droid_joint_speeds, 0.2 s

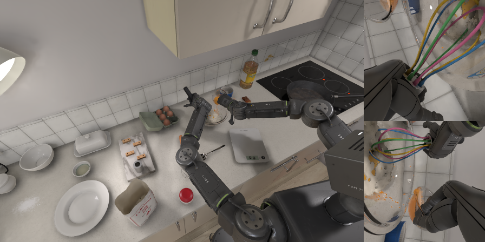R joints 102 4 -117 70 33 -50 44, 718 27 121, 67 -42 -62, 65 73 21, 0, tips 15 31 105, 17 43 106, 4 40 103, -10 41 102, -22 46 92. L joints 75 25 -68 61 27 -49 -22, 781 223 103, 58 62 -54, -70 71 7, 9, tips 13 -2 105, 16 -25 71, 5 -23 66, -7 -20 64, -15 -29 83. Torso joints 678. Base. Camera 10 398 836, 65 -11 -75, -20 -98 -4

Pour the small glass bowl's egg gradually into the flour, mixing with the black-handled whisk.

[-0.01, 0.11, 0.09, 0.00, 0.15, 0.18, 0.07, 1.00, 0.000, 0.000, 0.000, 0.000, 0.000, 0.000, 0.000, 0.000, 0.000, 0.000, 0.000, 0.000, 0.000, 0.000, 0.000, 0.00, 0.00, 0.00, 0.00, 0.00, 0.00, 0.00, 0.89, 0.000, 0.000, 0.000, 0.000, 0.000, 0.000, 0.000, 0.000, 0.000, 0.000, 0.000, 0.000, 0.000, 0.000, 0.000, 0.003, 0.000, 0.000, 0.00]
